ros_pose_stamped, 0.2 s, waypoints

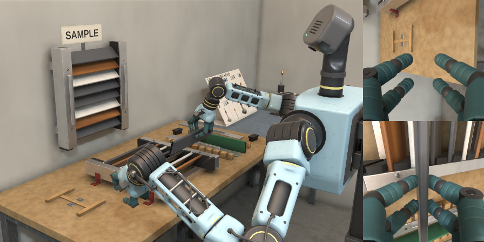R 613 -216 156, 40 -1 -92, 92 -1 40, 4, tips 19 -12 130, 19 8 130, -19 8 130, -19 -12 130. L 456 386 190, 64 -40 -65, -71 -1 -70, 26, tips 19 21 131, 19 -21 131, -19 -21 131, -19 21 131. Base. Camera -227 1134 694, 54 -79 -29, -83 -56 1
right_pose: {position: {x: 0.6129, y: -0.2163, z: 0.1561}, orientation: {x: 0.696, y: 0.688, z: 0.143, w: 0.146}}
right_gripper: {position: 0.0038}
right_thumb: {thumb_x: 0.0186, thumb_y: -0.0118, thumb_z: 0.1299}
right_index: {index_x: 0.0186, index_y: 0.0082, index_z: 0.1301}
right_middle: {middle_x: -0.0186, middle_y: 0.0082, middle_z: 0.1299}
right_ring: {ring_x: -0.0186, ring_y: -0.0119, ring_z: 0.1302}
left_pose: {position: {x: 0.4562, y: 0.3859, z: 0.1904}, orientation: {x: -0.589, y: 0.692, z: -0.398, w: 0.127}}
left_gripper: {position: 0.0255}
left_thumb: {thumb_x: 0.0186, thumb_y: 0.0210, thumb_z: 0.1313}
left_index: {index_x: 0.0186, index_y: -0.0207, index_z: 0.1309}
left_middle: {middle_x: -0.0186, middle_y: -0.0211, middle_z: 0.1312}
left_ring: {ring_x: -0.0186, ring_y: 0.0206, ring_z: 0.1314}
base: {forward: 0.0000, left: 0.0000, turn_left: 0.000}

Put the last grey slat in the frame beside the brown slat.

right_pose: {position: {x: 0.6135, y: -0.2169, z: 0.1559}, orientation: {x: 0.696, y: 0.688, z: 0.143, w: 0.145}}
right_gripper: {position: 0.0000}
right_thumb: {thumb_x: 0.0186, thumb_y: 0.0070, thumb_z: 0.1198}
right_index: {index_x: 0.0186, index_y: -0.0176, index_z: 0.1142}
right_middle: {middle_x: -0.0186, middle_y: -0.0164, middle_z: 0.1153}
right_ring: {ring_x: -0.0186, ring_y: 0.0180, ring_z: 0.1113}
left_pose: {position: {x: 0.4569, y: 0.3852, z: 0.1903}, orientation: {x: -0.589, y: 0.692, z: -0.397, w: 0.127}}
left_gripper: {position: 0.0257}
left_thumb: {thumb_x: 0.0186, thumb_y: 0.0214, thumb_z: 0.1315}
left_index: {index_x: 0.0186, index_y: -0.0215, index_z: 0.1308}
left_middle: {middle_x: -0.0186, middle_y: -0.0206, middle_z: 0.1311}
left_ring: {ring_x: -0.0186, ring_y: 0.0207, ring_z: 0.1313}
base: {forward: -0.0165, left: 0.0033, turn_left: 0.000}
